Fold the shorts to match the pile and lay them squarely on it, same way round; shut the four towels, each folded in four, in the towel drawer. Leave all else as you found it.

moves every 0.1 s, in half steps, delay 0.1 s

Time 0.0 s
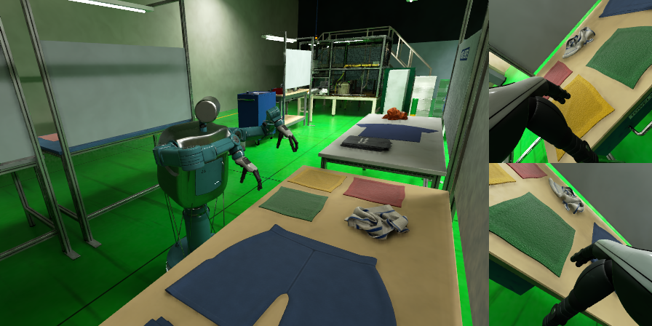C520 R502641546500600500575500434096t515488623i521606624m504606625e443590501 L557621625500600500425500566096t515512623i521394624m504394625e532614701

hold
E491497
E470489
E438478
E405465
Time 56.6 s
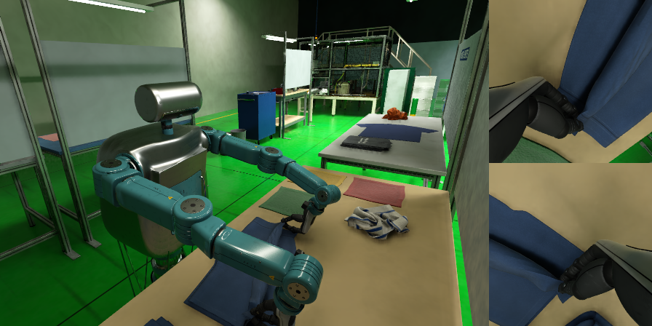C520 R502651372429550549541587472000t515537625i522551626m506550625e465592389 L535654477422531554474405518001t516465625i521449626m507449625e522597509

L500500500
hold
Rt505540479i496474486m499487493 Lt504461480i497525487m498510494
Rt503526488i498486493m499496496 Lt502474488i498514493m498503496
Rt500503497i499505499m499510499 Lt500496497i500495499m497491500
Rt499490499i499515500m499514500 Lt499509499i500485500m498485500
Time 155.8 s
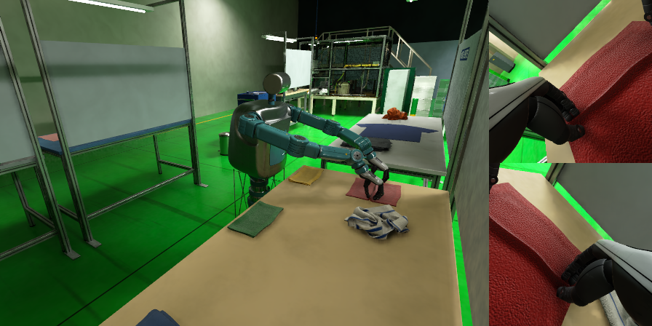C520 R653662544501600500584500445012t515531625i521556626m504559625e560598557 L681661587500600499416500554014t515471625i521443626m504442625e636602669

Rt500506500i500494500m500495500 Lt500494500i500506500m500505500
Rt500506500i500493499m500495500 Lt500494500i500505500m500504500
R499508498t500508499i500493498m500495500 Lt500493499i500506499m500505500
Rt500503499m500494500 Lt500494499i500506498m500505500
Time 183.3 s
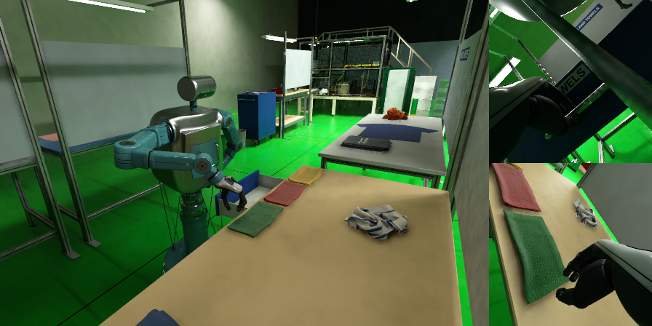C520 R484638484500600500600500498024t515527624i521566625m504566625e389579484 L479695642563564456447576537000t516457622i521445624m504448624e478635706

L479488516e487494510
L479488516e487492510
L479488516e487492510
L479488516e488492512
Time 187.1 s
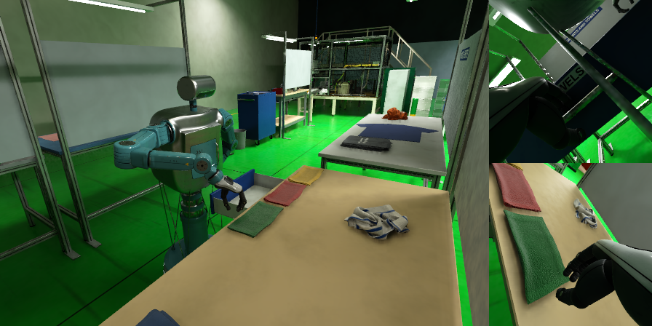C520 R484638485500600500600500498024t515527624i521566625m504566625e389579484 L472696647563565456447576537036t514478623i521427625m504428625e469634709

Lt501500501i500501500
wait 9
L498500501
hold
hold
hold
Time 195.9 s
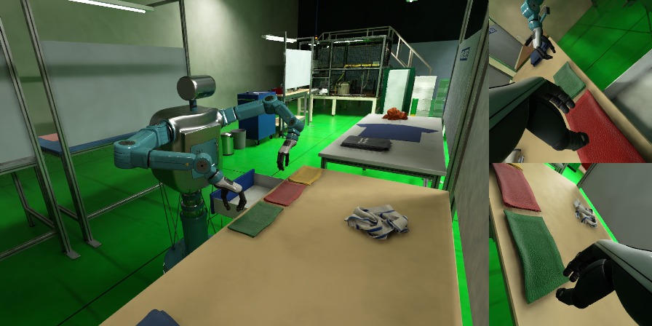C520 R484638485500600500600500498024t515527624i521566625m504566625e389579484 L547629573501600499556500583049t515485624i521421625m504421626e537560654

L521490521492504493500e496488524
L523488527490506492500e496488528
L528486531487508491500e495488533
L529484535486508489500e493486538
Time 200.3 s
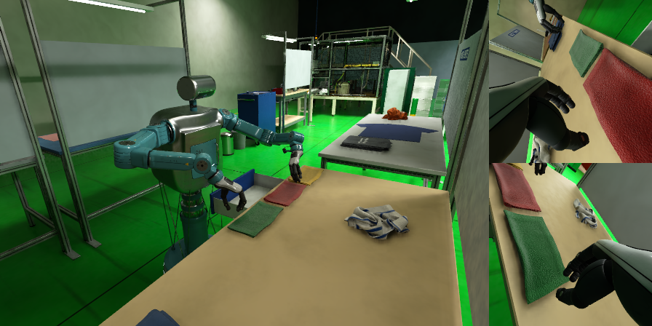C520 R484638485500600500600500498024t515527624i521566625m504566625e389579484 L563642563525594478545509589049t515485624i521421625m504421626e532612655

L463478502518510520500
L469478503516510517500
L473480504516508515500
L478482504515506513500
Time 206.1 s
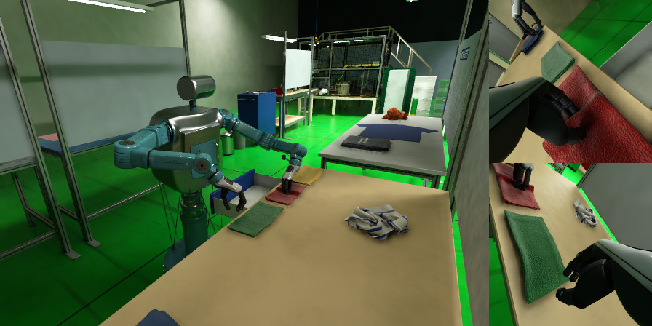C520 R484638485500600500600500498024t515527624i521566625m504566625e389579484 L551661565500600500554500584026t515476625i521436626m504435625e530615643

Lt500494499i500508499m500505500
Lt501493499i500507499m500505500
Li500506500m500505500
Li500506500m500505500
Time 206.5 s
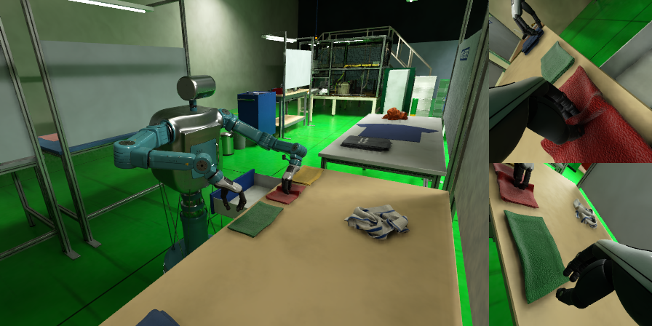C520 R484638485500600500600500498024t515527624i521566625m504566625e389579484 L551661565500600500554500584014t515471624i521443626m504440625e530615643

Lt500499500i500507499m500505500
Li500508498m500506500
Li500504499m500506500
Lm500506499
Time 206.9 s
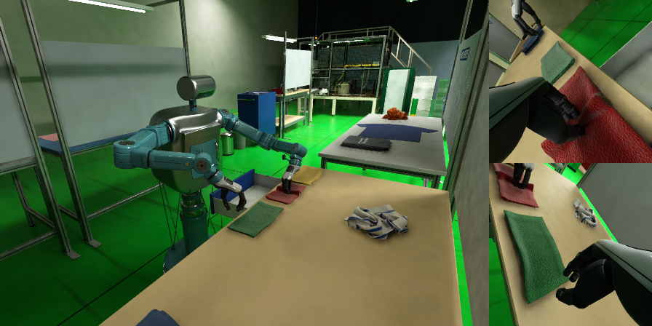C520 R484638485500600500600500498024t515527624i521566625m504566625e389579484 L551661564500600500554500584012t514473625i522448626m504445626e530615643

Lt502485497i499509497m500504498
Lt503470490i497519492m500508495
Lt505458482i496527486m501513493
Lt506459481i496526486m501513493
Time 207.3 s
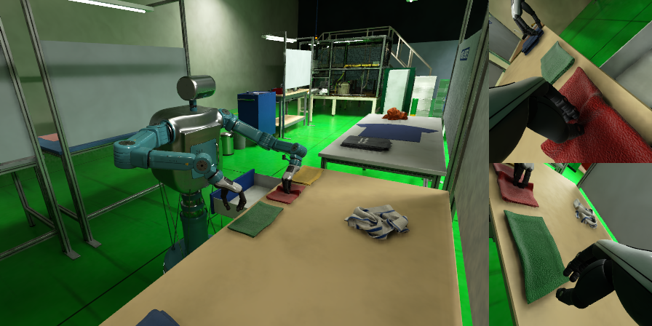C520 R484638485500600500600500498024t515527624i521566625m504566625e389579484 L551661565501600500554500584006t514470625i522451625m504447625e530615643

hold
Li496526485
Lt506460480m497511494
Li496527485
L499510503
hold
L499508503
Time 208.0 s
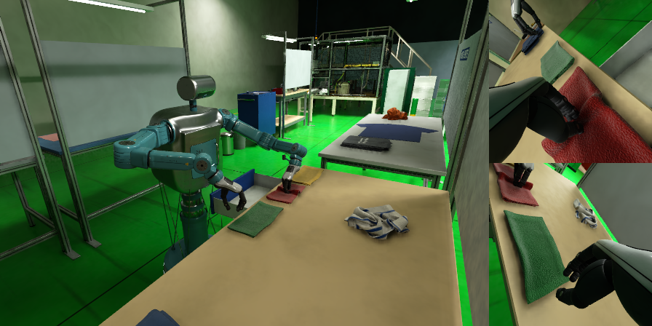C520 R484638485500600500600500498024t515527624i521566625m504566625e389579484 L551661565501600500554500584004t515469624i522451625m508449624e530615643

Lm497512494
hold
Lt506460481
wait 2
L499496503
L499482503501500502500
L501466502
L501452502
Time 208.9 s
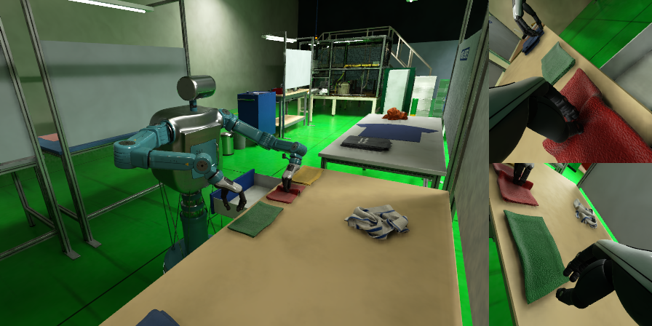C520 R484638485500600500600500498024t515527624i521566625m504566625e389579484 L551659565500600500554500584004t515469624i522450625m508449624e530614644

L499444503
L499442503
L501442502
L501442502
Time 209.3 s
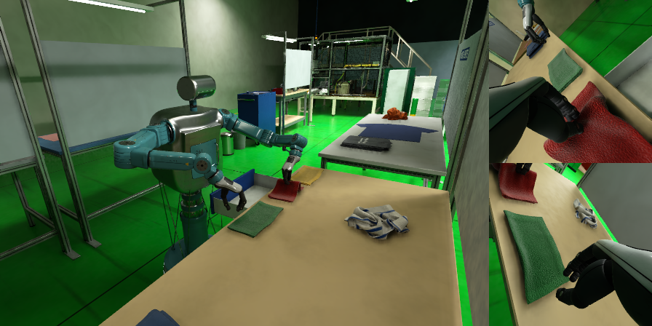C520 R484638485500600500600500498024t515527624i521566625m504566625e389579484 L551647566500600500554500584004t515469624i522450625m508449624e532610645

L499442503
L499442503
L501444502501502502500
L501448502
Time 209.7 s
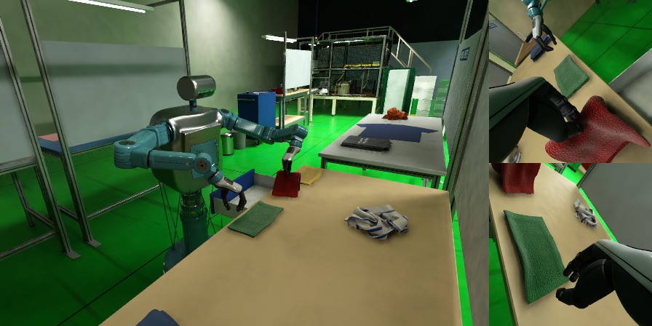C520 R484638485500600500600500498024t515527624i521566625m504566625e389579484 L551635566500600500554500584004t515468624i522450625m508449624e534606645

L499458503
L499468503
L500484500
hold
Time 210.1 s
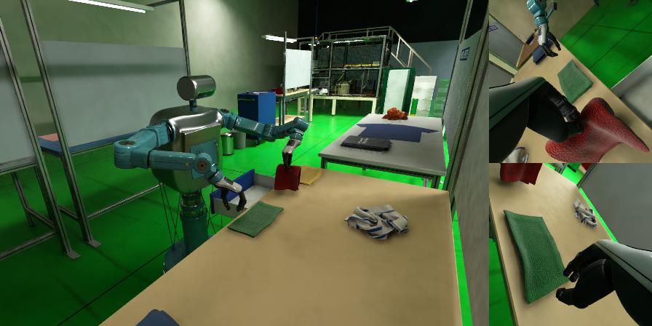C520 R484638485500600500600500498024t515527624i521566625m504566625e389579484 L551626567499600500554500584004t515468624i522450625m508449624e535602643

L500500500
hold
hold
hold
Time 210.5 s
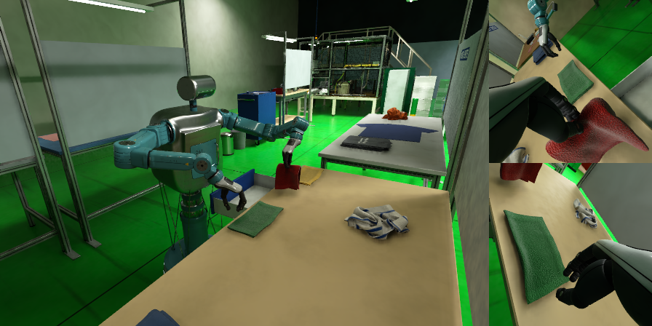C520 R484638485500600500600500498024t515527624i521566625m504566625e389579484 L551626567499600500554500584004t515468624i522450625m508449624e535601643

hold
hold
hold
hold
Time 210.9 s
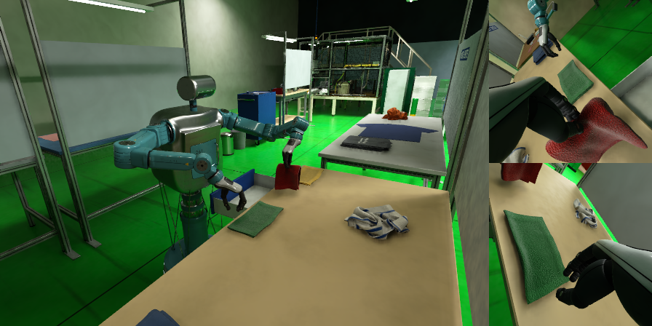C520 R484638485500600500600500498024t515527624i521566625m504566625e389579484 L551626567499600500554500584004t515468624i522450625m508449624e535601643

hold
hold
hold
hold
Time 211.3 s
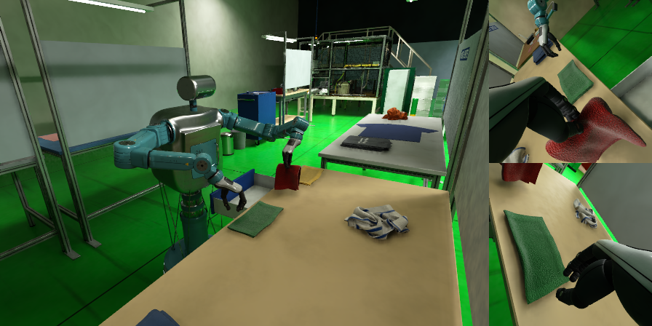C520 R484638485500600500600500498024t515527624i521566625m504566625e389579484 L551626567499600500554500584004t515468624i522450625m508449624e535601643

hold
hold
hold
hold
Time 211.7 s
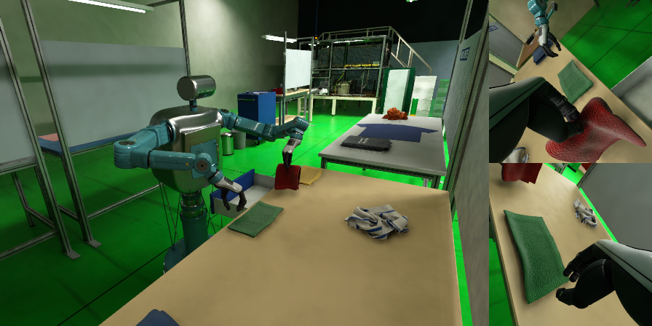C520 R484638485500600500600500498024t515527624i521566625m504566625e389579484 L551626567499600500554500584004t515468624i522450625m508449624e535601643

hold
hold
hold
hold
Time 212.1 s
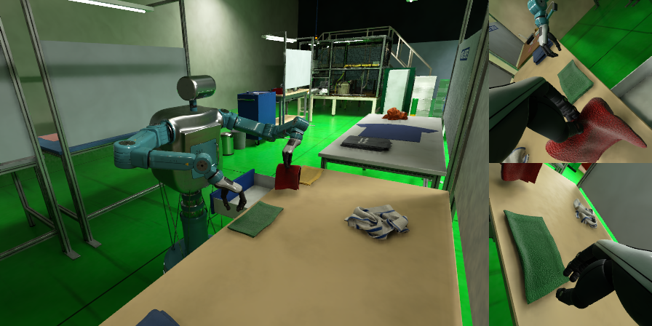C520 R484638485500600500600500498024t515527624i521566625m504566625e389579484 L551626567499600500554500584004t515468624i522450625m508449624e535601643

hold
hold
hold
hold
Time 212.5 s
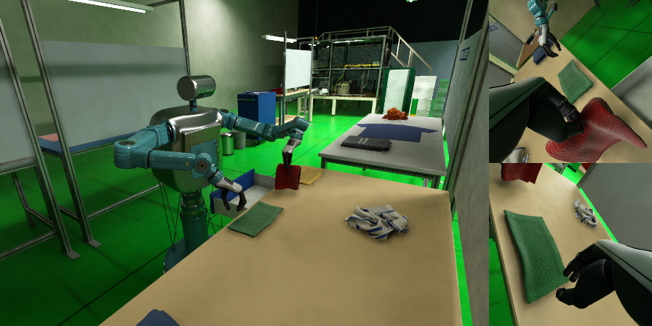C520 R484638485500600500600500498024t515527624i521566625m504566625e389579484 L551626567499600500554500584004t515468624i522450625m508449624e535601643

hold
hold
hold
hold
hold
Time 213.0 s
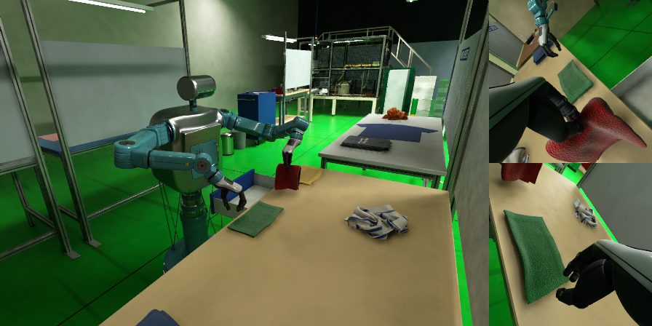C520 R484638485500600500600500498024t515527624i521566625m504566625e389579484 L551626567499600500554500584004t515468624i522450625m508449624e535601643

hold
hold
L501500502
L501500511
L501500522502500499500
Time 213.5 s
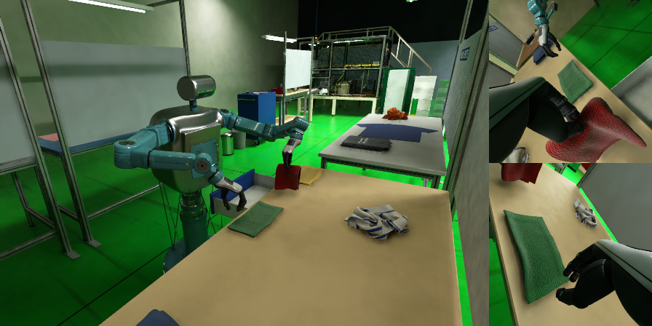C520 R484638485500600500600500498024t515527624i521566625m504566625e389579484 L551626567499600500554500584004t515468624i522450625m508449624e535601643

L503500530
L502502532501500497500
L501502535503502497500
L502502539504502498500
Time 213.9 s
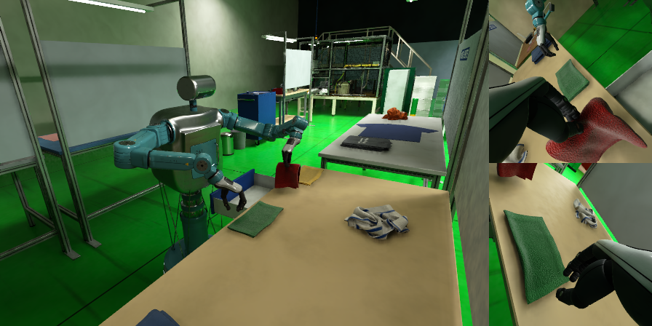C520 R484638485500600500600500498024t515527624i521566625m504566625e389579484 L551626572500600501554499584004t515469624i522450625m508449624e536602648

L504502542504502498500e504496538
L503502545504502498500
L505502548505500497500
L504504551505500497500
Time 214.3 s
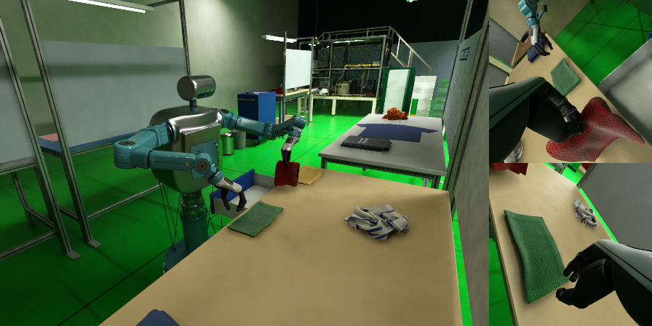C520 R484638485500600500600500498024t515527624i521566625m504566625e389579484 L552627581502600504555496583004t515469624i522451625m508449624e536602656

L505504553505502497500
L505504555505502497500m497512494
L505506559505502496500
L507506563505502496500t506459480
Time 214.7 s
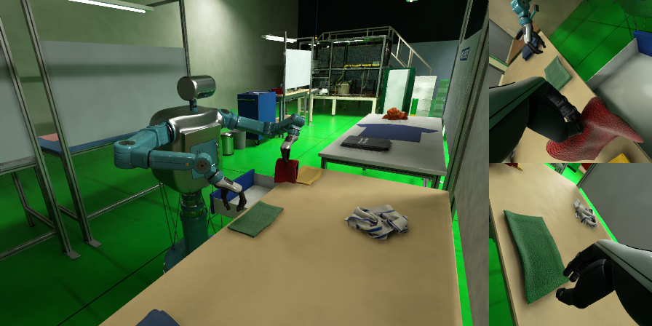C520 R484638485500600500600500498024t515527624i521566625m504566625e389579484 L553628592505600507556491583004t514469625i522451625m506450624e536602665

L506506566507502497500t506458480m503512494
L509506566507502497500
L509508566506500495500
L509508566506500495500
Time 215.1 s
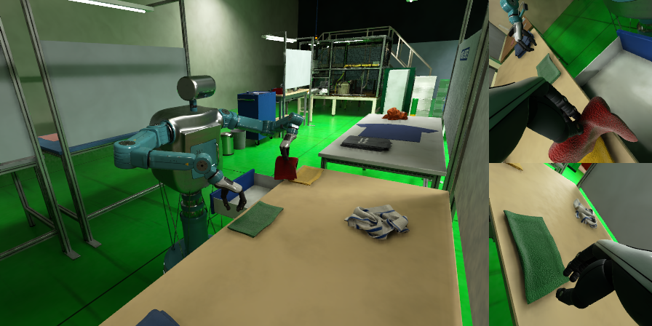C520 R484638485500600500600500498024t515527624i521566625m504566625e389579484 L554629606508599511556486581003t514469625i521451625m502452624e534601676

L507508567507500497500
L509508568507500497500
L509510568507500497500
L509510566507500497500
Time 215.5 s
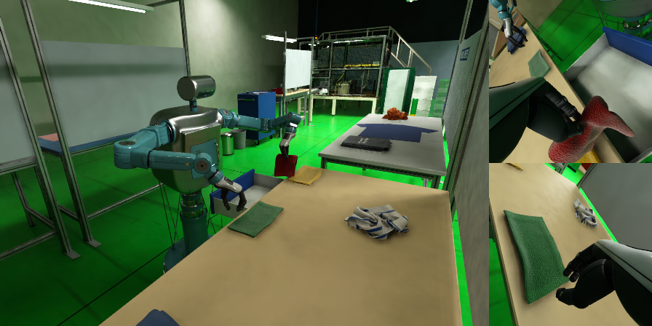C520 R484638485500600500600500498024t515527624i521566625m504566625e389579484 L556631623511598516556480581003t514469625i521451625m502452624e529598690

L510512566506500495500
L510512566506500495500t506457479
L510514566506500495500
L512516565509500496500
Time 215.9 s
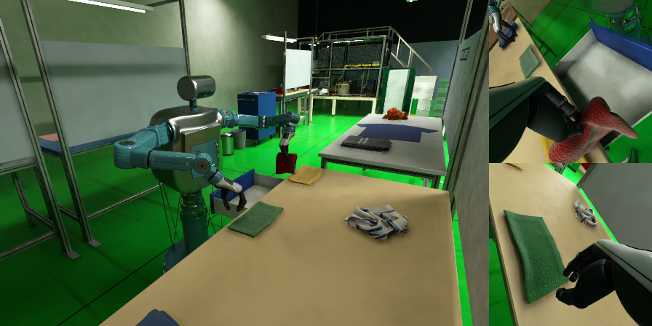C520 R484638485500600500600500498024t515527624i521566625m504566625e389579484 L558633635514597520555475580003t514470625i521451625m502452624e526595697

L512520565509500496500
L513524562508500494500
L514532555510500493500
L514542549512500492500
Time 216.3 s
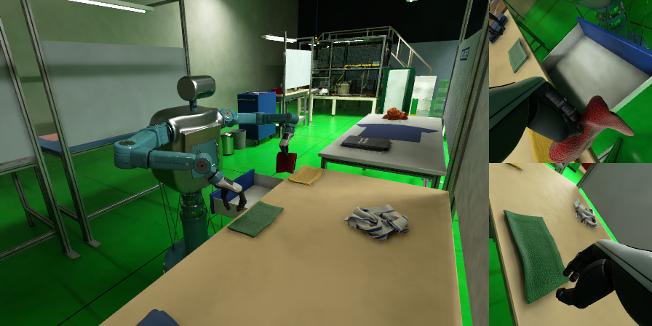C520 R484638485500600500600500498024t515527624i521566625m504566625e389579484 L561637649518595525554469578003t514470625i521451625m502452624e521590705

L512552541512500492500t506456479
L510558531512500492500
L508564523510500493500m503511494
L505566515509500491500
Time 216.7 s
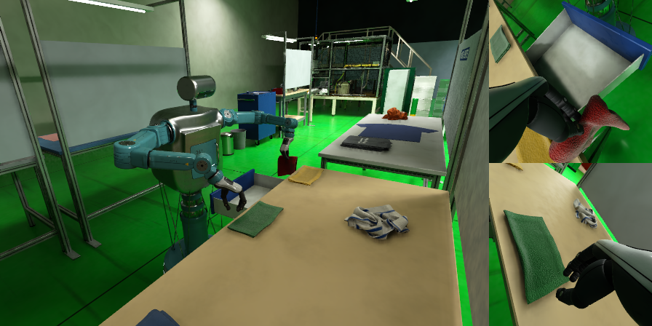C520 R484638485500600500600500498024t515527624i521566625m504566625e389579484 L563648658522592533552460575003t514470625i521452625m502452624e519589708

L497562499509500491500
L485556481510502493500
L474544463508500494500
L466532454506500495500e508522483
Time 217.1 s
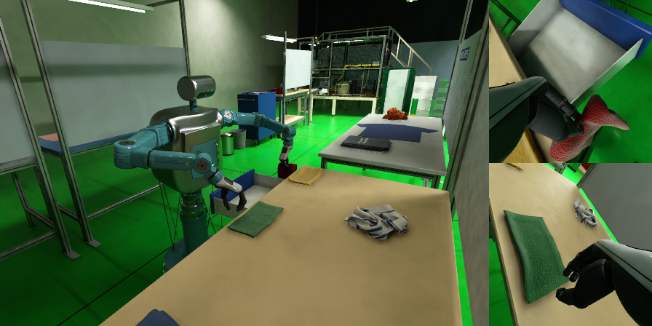C520 R484638485500600500600500498024t515527624i521566625m504566625e389579484 L563661658527588539550452572003t514470625i521452625m504452624e519593706

L461528450506500495500
L462530447506500495500
L463536449
L465536452504500498500
